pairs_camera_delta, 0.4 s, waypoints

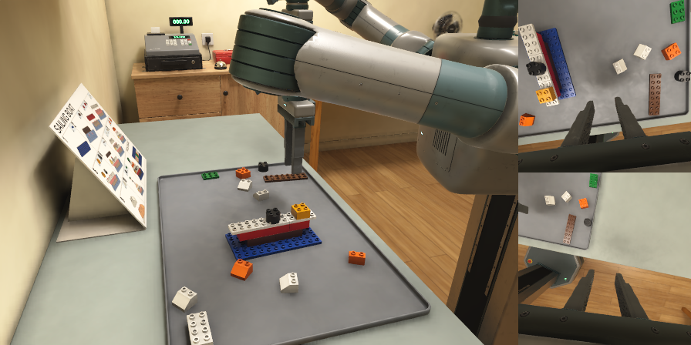R 109 -324 1173, 0 91 42, -32 -40 86, 43. L 84 -20 938, 1 91 42, -25 -40 88, 43. Camera 1295, 0 -91 -42

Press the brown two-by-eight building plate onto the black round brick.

R: position x=+0 y=+0 z=+0 | L: position x=-7 y=-12 z=+158 rotation rx=+0.2 ry=+4.2 rz=+2.4
